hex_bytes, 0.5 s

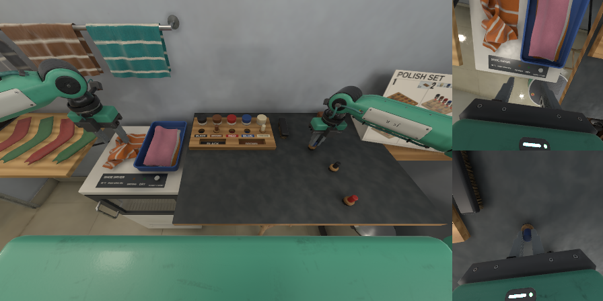R 384 492 427, 0 100 -1, 100 0 0, 16. L -380 384 349, 0 100 0, 100 0 0, 58. Base. Head 0 52. Camera 1393, 0 79 61, 100 0 0

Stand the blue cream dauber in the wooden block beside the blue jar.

8406116E9800800800E9180080080080080080079F800800800800800
